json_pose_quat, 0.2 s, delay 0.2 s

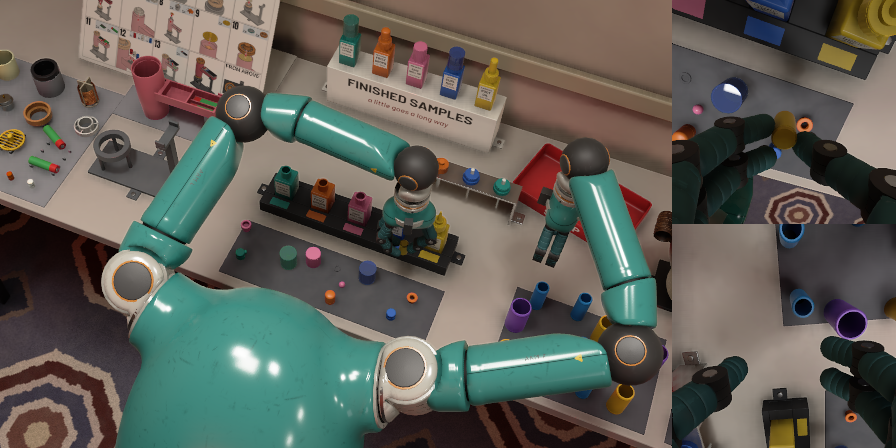R 456 -383 179, -1 1 -100, -100 6 1, 47, tips 0 -33 145, 12 31 147, -12 31 147. L 386 -138 131, 0 0 -100, 23 -97 0, 10, tips 0 14 145, 12 -14 146, -12 -12 146. Base. Camera -477 -301 1520, 52 18 -84, 35 -94 2
{"right": {"position": [0.456, -0.383, 0.179], "rotation": [0.001, 0.685, -0.729, -0.006], "gripper": 0.047, "thumb": [0.000, -0.033, 0.145], "index": [0.012, 0.031, 0.147], "middle": [-0.012, 0.031, 0.147]}, "left": {"position": [0.386, -0.138, 0.131], "rotation": [0.001, -0.993, -0.115, 0.002], "gripper": 0.010, "thumb": [0.000, 0.014, 0.145], "index": [0.012, -0.014, 0.146], "middle": [-0.012, -0.012, 0.146]}, "base": [0.000, 0.000, 0.000]}

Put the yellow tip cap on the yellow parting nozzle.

{"right": {"gripper": 0.048, "index": [0.012, 0.032, 0.147], "middle": [-0.012, 0.032, 0.147]}, "left": {"position": [0.462, -0.176, 0.182], "rotation": [0.001, -0.925, -0.380, 0.001], "gripper": 0.007, "thumb": [0.000, 0.012, 0.144], "index": [0.012, -0.011, 0.145]}}
